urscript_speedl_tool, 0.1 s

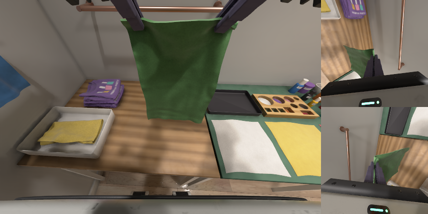R 126 56 271, -10 71 69, -4 69 -72, 6. L -49 57 281, 18 71 68, 4 -69 72, 3. Base. Head 0 50. Camera 1280, 0 77 64, 100 0 0

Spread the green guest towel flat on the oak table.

speedl(in_tool([0.000, 0.000, 0.000, 0.00, 0.00, 0.00]), a=5) # right
rq_move(240) # right
speedl(in_tool([0.000, 0.000, 0.000, 0.00, 0.00, 0.00]), a=5) # left
rq_move(254) # left
set_base([0.000, 0.000, 0.00])
set_head([0.00, 0.00])
